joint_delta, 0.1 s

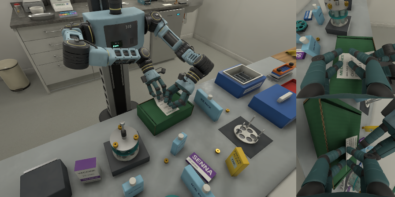R joints 98 16 -107 116 -141 85 -73, 497 13 919, 78 3 -63, 63 3 78, 0, tips 19 -5 131, 19 8 130, -19 8 130, -19 -5 131. L joints 57 21 -42 75 88 -78 40, 576 12 939, 6 -76 -64, -100 -8 0, 12, tips 18 14 131, 19 -14 131, -19 -14 131, -19 14 131. Torso joints 628. Base. Camera 942 -347 1430, -61 40 -68, 52 85 3

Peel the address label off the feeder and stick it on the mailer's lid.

R499499500499499500501500t500504499i500492496m500493497r500505498 L501499500499500500500501t500500500i500500500m500500500r500500500 B500500500
